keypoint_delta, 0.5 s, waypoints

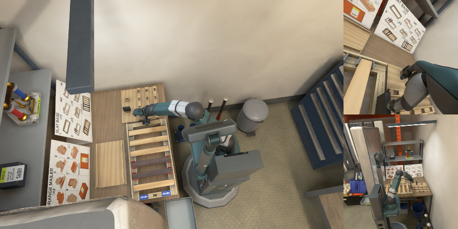R -280 1534 658, -2 100 1, -91 -2 42, 44, tips 15 6 124, 15 86 125, 6 43 74. Base. Camera 1640, -3 91 40, 100 3 0

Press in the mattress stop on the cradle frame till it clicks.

R501511500496499501504500497t500503501i500500500m500500500 B500500500
